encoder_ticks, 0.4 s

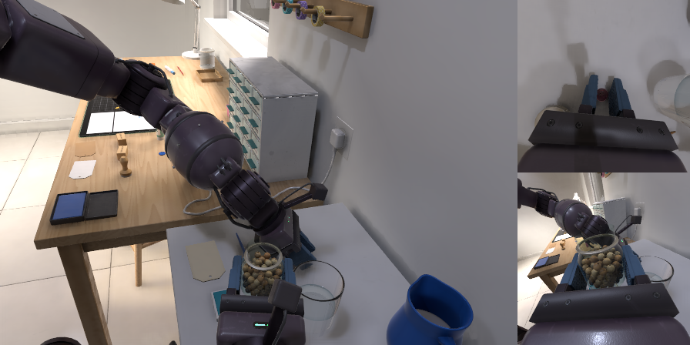R joints 6 8 -12 107 -83 55 -76, 493 -38 150, 31 94 13, 95 -31 -1, 55. L joints 52 42 -72 97 -160 51 64, 626 99 22, 62 -23 -75, -34 -94 0, 21. Torso joints 254. Camera 376 -355 507, 27 81 -52, 96 -29 5
2116,2141,1915,3269,1102,2679,1181,55,2634,2526,1233,3149,224,2626,2775,21,254

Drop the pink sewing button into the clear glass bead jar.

2116,2141,1915,3271,1102,2679,1182,45,2645,2533,1227,3159,231,2631,2783,18,253
